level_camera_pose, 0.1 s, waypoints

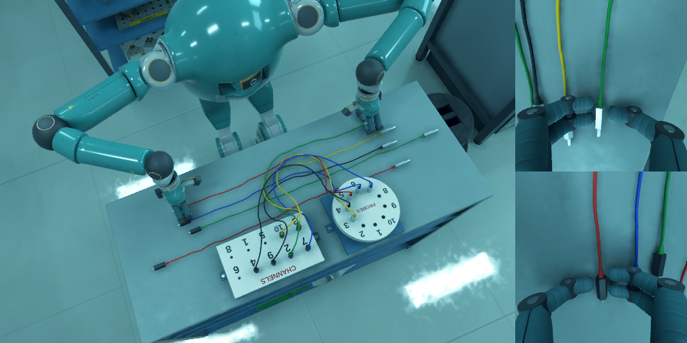R -304 1119 334, 3 98 -19, 37 -19 -91, 17, tips 0 -17 128, 12 17 130, -12 17 130. L 264 1120 597, 12 98 -14, -39 18 90, 17, tips 0 17 128, 12 -17 130, -12 -16 130. Base. Camera 1121, -7 93 37, 100 7 0
R424780333503598481537481409017t500500500i500500500m500500500 L566780399512598486461518590017t500500500i500500500m500500500 B500500500

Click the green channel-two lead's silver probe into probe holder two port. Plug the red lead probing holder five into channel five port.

R424780333503598481537482409008t500504501i500495500m500495500 L566780399512598487461517590008t500496501i500504500m500504500
